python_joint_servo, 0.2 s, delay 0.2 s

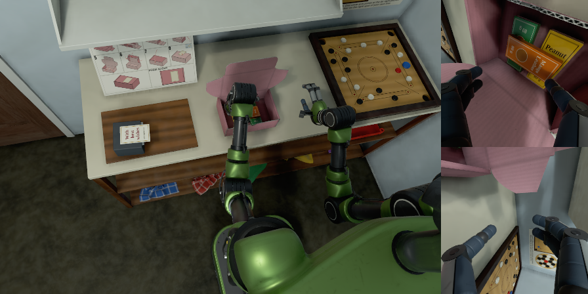R joints 0 5 128 0 -104 1, 610 -219 936, 93 0 -36, 36 0 93, 57, tips 0 -38 145, 12 36 146, -12 36 146. L joints -16 28 92 -9 -111 -60, 655 14 853, 34 -53 -78, -13 79 -60, 101, tips 0 59 146, 12 -58 146, -12 -60 147. Torso joints 505. Base. Camera 110 354 1900, 34 -17 -93, -24 -97 9
right.servo_j([-0.008, 0.083, 2.242, -0.003, -1.814, 0.011])
right.gripper.move(0.057)
right.move_thumb(0.000, -0.038, 0.145)
right.move_index(0.012, 0.036, 0.146)
right.move_middle(-0.012, 0.036, 0.146)
left.servo_j([-0.278, 0.486, 1.603, -0.161, -1.934, -1.040])
left.gripper.move(0.101)
left.move_thumb(0.000, 0.059, 0.146)
left.move_index(0.012, -0.058, 0.146)
left.move_middle(-0.012, -0.060, 0.147)
torso.move(0.505)
base.move(0.000, 0.000, 0.000)

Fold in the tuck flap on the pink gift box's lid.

right.servo_j([-0.009, 0.082, 2.242, -0.005, -1.812, 0.012])
right.gripper.move(0.058)
right.move_index(0.012, 0.037, 0.146)
left.servo_j([-0.110, 0.434, 1.627, 0.341, -1.940, -0.735])
left.gripper.move(0.090)
left.move_thumb(0.000, 0.053, 0.146)
left.move_index(0.012, -0.052, 0.146)
left.move_middle(-0.012, -0.054, 0.147)
